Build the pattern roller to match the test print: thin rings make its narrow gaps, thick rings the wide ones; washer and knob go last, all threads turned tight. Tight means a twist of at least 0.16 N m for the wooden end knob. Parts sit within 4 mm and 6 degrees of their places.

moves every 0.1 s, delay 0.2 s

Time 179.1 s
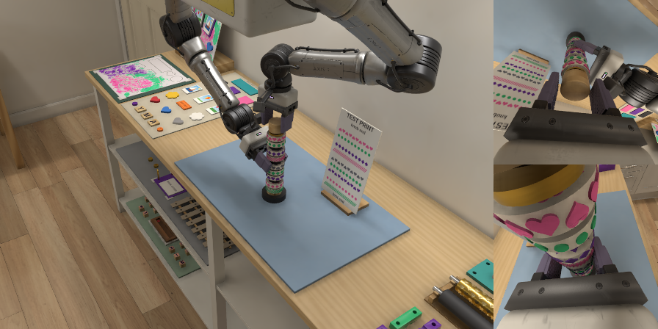C536 R521705533560540431424500435051e450633609 L519674535500600500420500561053e589611495

hold
hold
L500500500500500500495
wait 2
L500500500500523500500
L499500500500546500500
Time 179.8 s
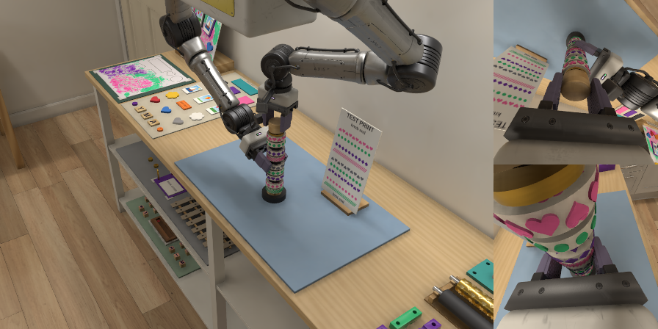C536 R521705533560540431424500435051e450633610 L519674535500600500420500560043e589611494

L499500500500556500500e483528469
L500500501500557500500
L500500500500558500500
L500500500501557500500e476525472
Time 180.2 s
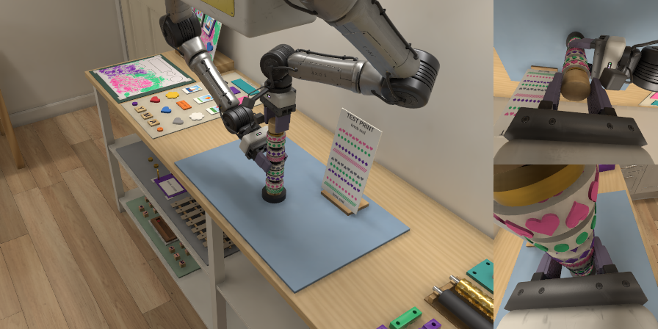C536 R521705533560540431424500435051e450633610 L519674535500600500460500592043e585619487

L499500500501557500500
L500500500500557500500
L500500501500557500500e468521476
L500500501500557500500
